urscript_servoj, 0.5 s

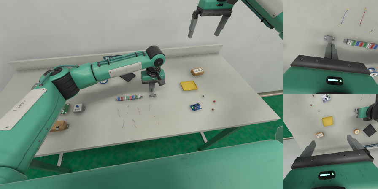R joints 96 52 -69 91 -85 115 -139, 600 -349 311, 0 0 -100, 0 100 0, 110. L joints 76 0 -84 81 75 -94 80, 549 -129 45, 0 1 -100, 0 100 1, 1. Torso joints 628. Camera 130 -13 552, 61 -9 -79, -15 -99 0
servoj([1.6747, 0.9021, -1.2080, 1.5929, -1.4907, 2.0111, -2.4192]) # right
rq_move(0) # right
servoj([1.3340, 0.0048, -1.4630, 1.4185, 1.3119, -1.6411, 1.3920]) # left
rq_move(254) # left
set_torso([0.628])

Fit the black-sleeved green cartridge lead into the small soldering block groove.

servoj([1.3169, -0.0021, -1.4832, 1.4347, 1.2708, -1.6176, 1.4250]) # left
rq_move(255) # left
